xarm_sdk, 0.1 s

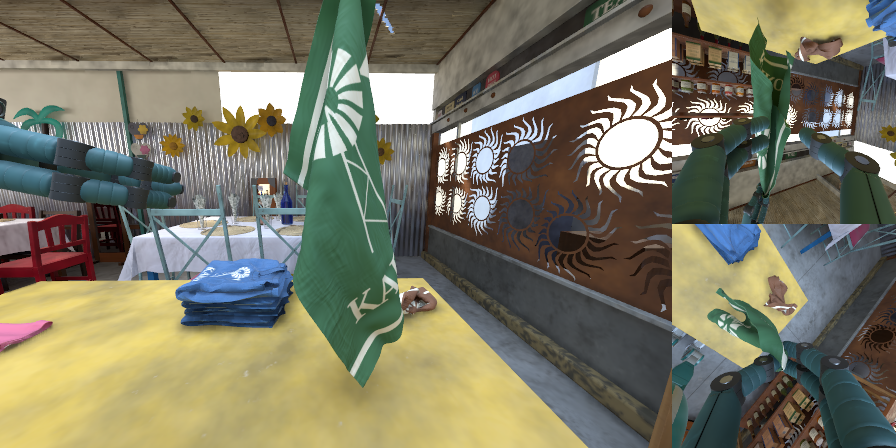R 475 -33 1328, 39 -28 -87, 69 -54 48, 0, tips 0 -8 145, 12 4 147, -12 4 147. L 423 171 1099, 46 -85 -24, 88 48 -1, 32, tips 0 25 145, 12 -24 147, -12 -24 147. Base. Head 0 10. Camera 201 0 1100, 99 0 -17, 0 -100 0
right.set_servo_cartesian([475.2, -33.1, 1328.0, 151.1, -1.0, 52.7])
right.set_gripper_position(0)
right.move_thumb(0.0, -7.7, 145.4)
right.move_index(11.5, 3.6, 147.1)
right.move_middle(-11.5, 3.7, 147.2)
left.set_servo_cartesian([422.6, 171.2, 1099.1, -177.7, 76.0, 120.8])
left.set_gripper_position(217)
left.move_thumb(0.0, 25.2, 145.3)
left.move_index(11.5, -24.0, 146.6)
left.move_middle(-11.5, -24.1, 146.6)
base.move(0.0, 0.0, 0.0)
head.move(0.0, 9.9)

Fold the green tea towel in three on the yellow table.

right.set_servo_cartesian([475.2, -33.2, 1327.8, 151.1, -1.0, 52.7])
right.move_thumb(0.0, 18.2, 130.4)
right.move_index(11.5, -18.1, 135.5)
right.move_middle(-11.5, -17.7, 135.1)
left.set_servo_cartesian([432.0, 169.9, 1115.1, -177.7, 76.0, 117.3])
left.set_gripper_position(237)
left.move_thumb(0.0, 26.2, 145.3)
left.move_index(11.5, -25.1, 146.5)
left.move_middle(-11.5, -25.2, 146.5)
base.move(0.0, 0.1, 0.0)
